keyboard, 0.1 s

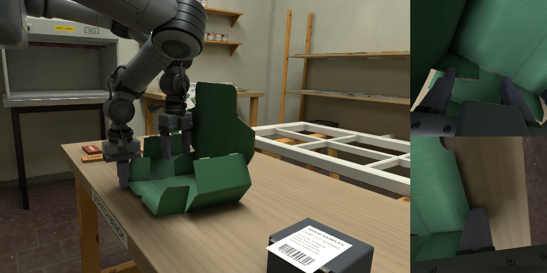R -223 322 818, 2 100 1, -88 3 -48, 0. L -82 255 909, 3 100 2, -69 4 -72, 69. Camera 339, 0 22 98, 100 -2 0

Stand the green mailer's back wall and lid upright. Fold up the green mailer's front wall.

R> d2 r8 w1 i2 l4 L> x1
